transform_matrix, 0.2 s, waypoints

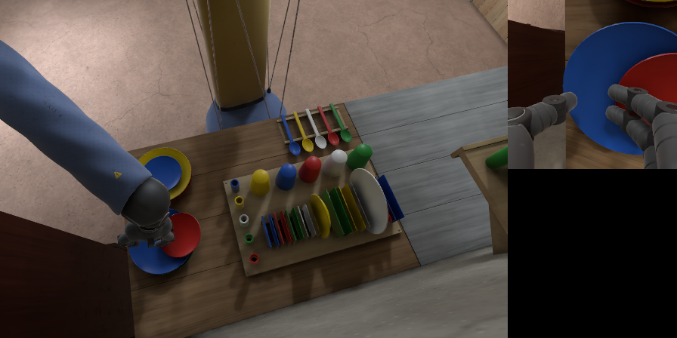R 755 -557 79, -2 -34 -94, 7 94 -34, 38, tips 0 -31 176, 15 29 178, -15 30 179. Base. Camera 983 -315 927, -37 14 -92, 33 94 1
matrix: -0.998 0.066 -0.017 0.755 0.068 0.937 -0.342 -0.557 -0.006 -0.343 -0.939 0.079; gripper: 0.038; thumb: 0.000 -0.031 0.176; index: 0.015 0.029 0.178; middle: -0.015 0.030 0.179
base: 0.000 0.000 0.000

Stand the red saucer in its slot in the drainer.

matrix: -0.998 0.067 -0.015 0.759 0.068 0.942 -0.328 -0.506 -0.008 -0.328 -0.944 0.089; index: 0.015 0.030 0.177
base: 0.000 0.000 0.001
